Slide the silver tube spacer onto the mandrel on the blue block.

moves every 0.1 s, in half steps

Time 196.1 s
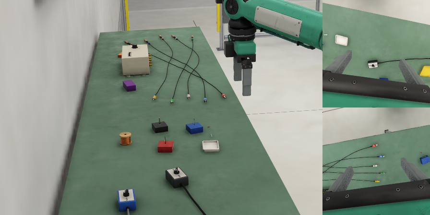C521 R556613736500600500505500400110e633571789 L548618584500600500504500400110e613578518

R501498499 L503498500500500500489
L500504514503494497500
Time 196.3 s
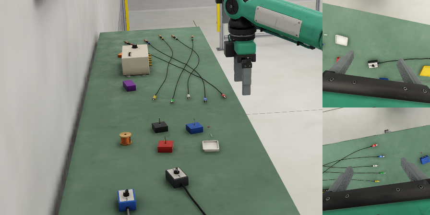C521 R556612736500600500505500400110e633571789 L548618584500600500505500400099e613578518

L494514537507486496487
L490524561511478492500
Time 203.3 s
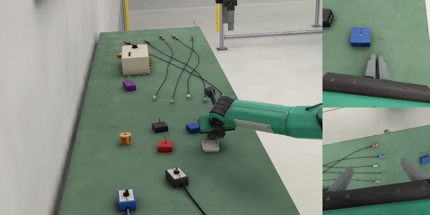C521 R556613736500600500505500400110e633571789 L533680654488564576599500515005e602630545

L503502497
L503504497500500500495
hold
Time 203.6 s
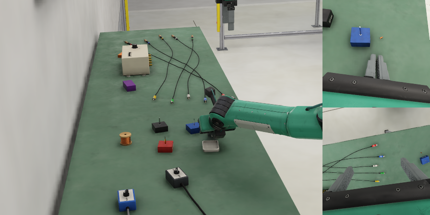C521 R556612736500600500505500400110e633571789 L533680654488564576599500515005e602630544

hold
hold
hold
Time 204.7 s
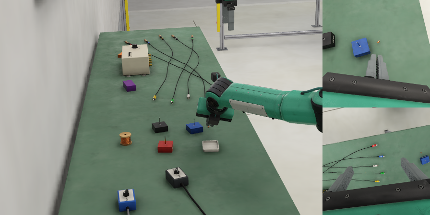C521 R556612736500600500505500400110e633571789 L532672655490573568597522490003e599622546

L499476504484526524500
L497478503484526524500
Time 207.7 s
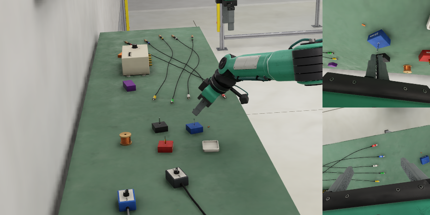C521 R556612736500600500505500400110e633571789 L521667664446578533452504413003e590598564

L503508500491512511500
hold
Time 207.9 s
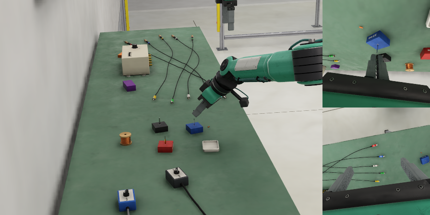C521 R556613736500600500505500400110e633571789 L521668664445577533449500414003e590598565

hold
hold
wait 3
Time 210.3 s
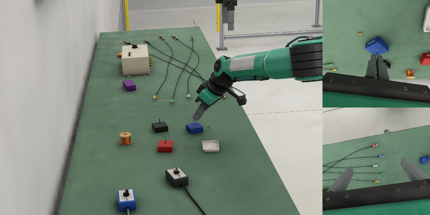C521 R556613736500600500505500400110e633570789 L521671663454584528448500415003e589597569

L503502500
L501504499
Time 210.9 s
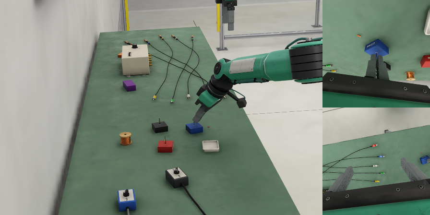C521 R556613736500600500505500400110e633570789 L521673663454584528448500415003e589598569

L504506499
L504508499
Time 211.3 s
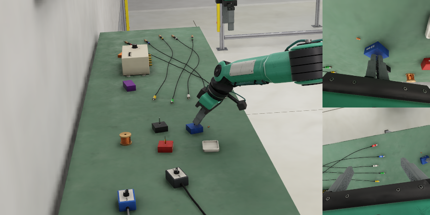C521 R556613736500600500505500400110e633570789 L521675664454584528448500415003e589599570

L501502499
L503500497
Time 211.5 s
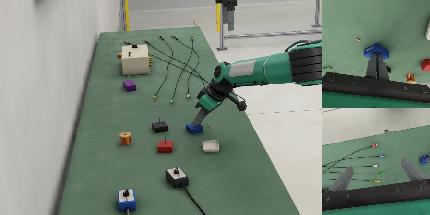C521 R556613736500600500505500400110e633570789 L521676664454584528448500415003e589600570

hold
L501498499
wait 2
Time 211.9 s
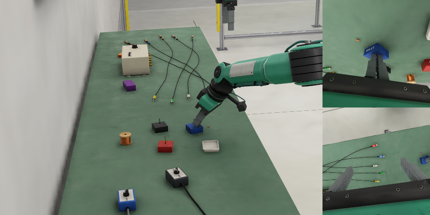C521 R556612736500600500505500400110e633570789 L521676664454584528448500415003e589600570

L503498497500500500523
hold
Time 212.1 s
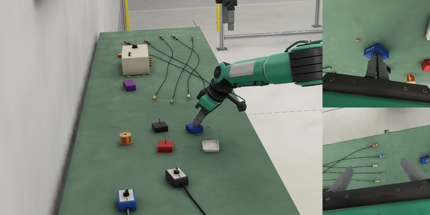C521 R556613736500600500505500400110e633570789 L521676663454584528448500415003e589600570

hold
hold
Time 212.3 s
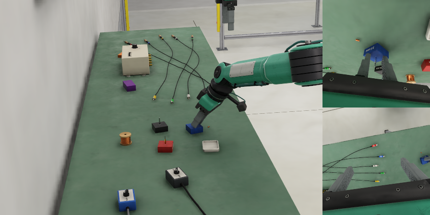C521 R556613736500600500505500400110e633570789 L521676663454584528448500415026e589600570

L506488497
L511474494
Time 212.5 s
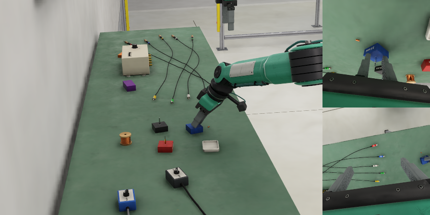C521 R556613736500600500505500400110e633570789 L522676663454584528448500415026e589600569

L521450487
L533424479
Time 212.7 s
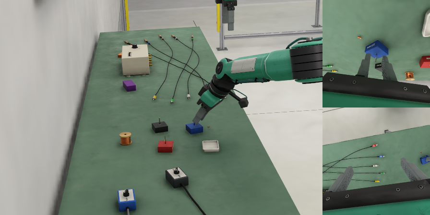C521 R556613736500600500505500400110e633570789 L523671662454584528448500415026e590596567

L537412478
L536418479
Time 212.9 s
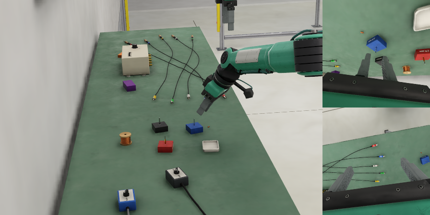C521 R556612736500600500505500400110e633570789 L527662660453584528448500415026e590590562

L526442486
L513474493
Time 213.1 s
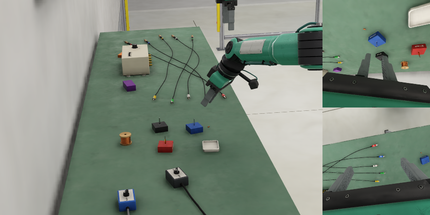C521 R556612736500600500505500400110e633570789 L530656659453584528448500415026e591586559

hold
L501500499
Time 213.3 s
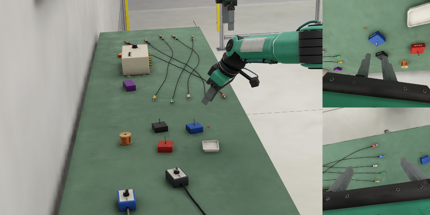C521 R556613736500600500505500400110e633570789 L530655658454584528448500415026e591586559

hold
hold
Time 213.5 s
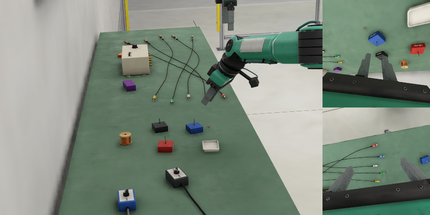C521 R556613736500600500505500400110e633570789 L530655658454584528448500415026e591586559

hold
hold
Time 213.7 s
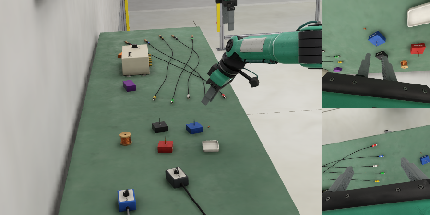C521 R556612736500600500505500400110e633570789 L530655658454584528448500415026e591586559

L503498497
hold
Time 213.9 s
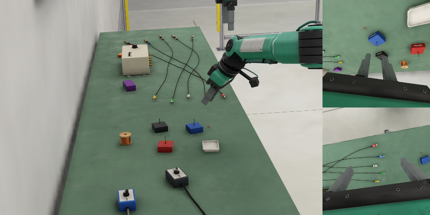C521 R556613736500600500505500400110e633570789 L530655658454584528448500415026e591586559

hold
hold
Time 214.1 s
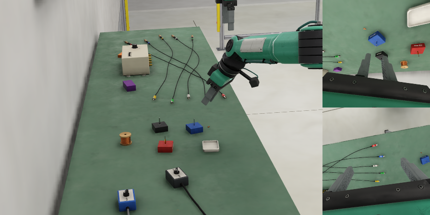C521 R556613736500600500505500400110e633570789 L530655658454584528448500415026e591586559

done
